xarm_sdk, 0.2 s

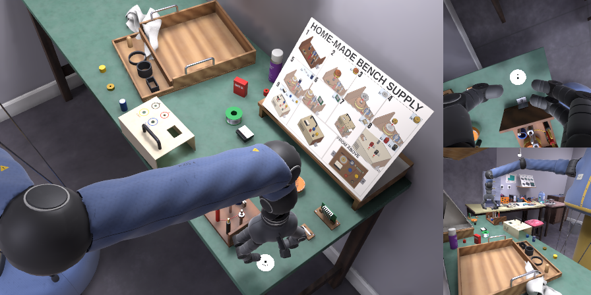R 825 -545 78, 0 0 -100, -100 0 0, 48, tips 0 -36 159, 15 34 160, -15 35 160. Base. Camera 608 -993 1159, 13 58 -80, 98 -22 0
arm.set_servo_cartesian([824.8, -545.3, 77.6, -179.9, -0.1, -89.9])
arm.set_gripper_position(266)
arm.move_thumb(0.0, -35.9, 158.6)
arm.move_index(15.2, 34.2, 159.9)
arm.move_middle(-15.2, 34.5, 159.8)
base.move(0.0, 0.0, 0.0)

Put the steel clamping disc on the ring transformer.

arm.set_servo_cartesian([824.1, -544.9, 51.8, -179.6, -0.3, -89.8])
arm.set_gripper_position(270)
arm.move_thumb(0.0, -36.3, 158.0)
arm.move_index(15.2, 35.0, 160.3)
arm.move_middle(-15.2, 34.8, 159.9)
base.move(0.1, -0.1, 0.0)
